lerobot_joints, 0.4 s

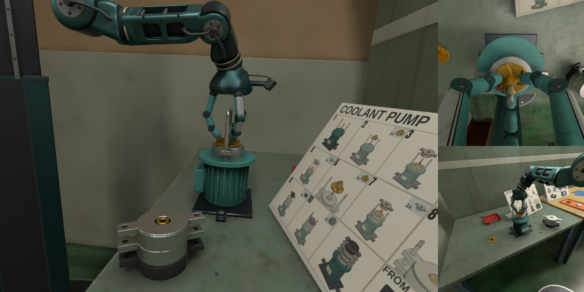R joints -41 29 65 34 -73 119, 414 374 179, 0 0 -100, 14 -99 0, 32, tips 0 -25 152, 21 12 152, -21 12 153. Torso joints 834. Base. Camera 811 -70 287, -67 70 -23, 71 70 5
{"j1.pos": -41.4, "j2.pos": 28.7, "j3.pos": 65.4, "j4.pos": 34.4, "j5.pos": -72.5, "j6.pos": 119.2, "grip.pos": 22, "thumb_x.pos": 0.0, "thumb_y.pos": -24.8, "thumb_z.pos": 152.5, "index_x.pos": 21.1, "index_y.pos": 12.2, "index_z.pos": 152.4, "middle_x.pos": -20.8, "middle_y.pos": 12.0, "middle_z.pos": 152.5, "t1.pos": 834.3, "forward.pos": 0.0, "left.pos": 0.0, "turn_left.pos": 0.0}

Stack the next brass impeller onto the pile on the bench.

{"j1.pos": -41.4, "j2.pos": 28.7, "j3.pos": 65.5, "j4.pos": 34.4, "j5.pos": -72.6, "j6.pos": 119.2, "grip.pos": 14, "thumb_x.pos": 0.0, "thumb_y.pos": -17.5, "thumb_z.pos": 152.5, "index_x.pos": 15.9, "index_y.pos": 9.5, "index_z.pos": 152.5, "middle_x.pos": -14.2, "middle_y.pos": 8.1, "middle_z.pos": 152.6, "t1.pos": 834.3, "forward.pos": -0.1, "left.pos": 0.0, "turn_left.pos": 0.0}
